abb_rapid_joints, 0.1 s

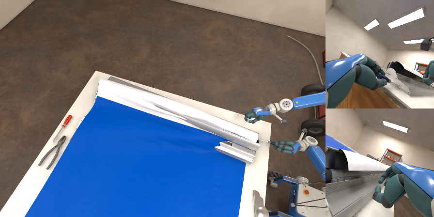R joints 69 30 -77 46 -22 4 120, 826 -48 67, 39 44 -81, 79 28 54, 2, tips 18 34 106, 18 60 108, 7 43 74. L joints 46 -2 -75 54 -48 -109 169, 625 -5 23, 98 11 -16, 2 -88 -48, 8, tips 15 -36 125, 24 -59 125, 7 -57 125. Torso joints 662. Base. Camera 1073 708 1161, 19 -49 -85, -91 -41 4
T_ROB_R: MoveAbsJ [68.9,30.4,-77.0,46.4,-21.8,4.3,120.1], vmax, fine, tool0;
T_ROB_R: g_MoveTo 2.4;
T_ROB_R: Set_thumb [17.9,34.2,106.5];
T_ROB_R: Set_index [18.3,59.8,108.1];
T_ROB_R: Set_middle [6.5,43.3,73.7];
T_ROB_L: MoveAbsJ [45.7,-2.0,-75.1,54.2,-47.9,-108.6,168.7], vmax, fine, tool0;
T_ROB_L: g_MoveTo 7.6;
T_ROB_L: Set_thumb [15.0,-35.7,124.5];
T_ROB_L: Set_index [23.7,-59.1,125.1];
T_ROB_L: Set_middle [6.6,-57.3,125.2];
Set_torso [662.2];
Set_base [0.0,0.0,0.0];

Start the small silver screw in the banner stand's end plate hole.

T_ROB_R: MoveAbsJ [68.9,30.4,-77.0,46.3,-21.8,4.3,120.1], vmax, fine, tool0;
T_ROB_R: Set_thumb [17.9,33.6,106.0];
T_ROB_R: Set_index [18.3,60.0,108.3];
T_ROB_R: Set_middle [6.5,43.3,73.9];
T_ROB_L: MoveAbsJ [46.0,-2.0,-76.2,53.2,-48.4,-108.4,167.5], vmax, fine, tool0;
T_ROB_L: g_MoveTo 0.0;
T_ROB_L: Set_thumb [16.9,-44.8,121.5];
T_ROB_L: Set_index [22.5,-53.1,123.1];
T_ROB_L: Set_middle [6.4,-56.0,124.6];
